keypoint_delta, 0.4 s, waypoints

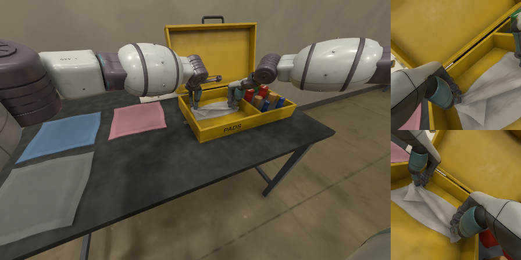R 203 384 633, -2 100 4, -41 -4 91, 0, tips 23 47 154, 31 65 155, 5 59 152. L -2 391 636, 1 100 0, 20 0 -98, 0, tips 23 -47 154, 31 -66 156, 6 -66 151. Base. Head -22 42. Camera 432, 0 67 74, 100 0 0

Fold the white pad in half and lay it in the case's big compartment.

R500507500499501500499501500t499499497i498508498m500518501 L500500500499501501499501501t503464484i497528487m500503499 B500500500 E500500
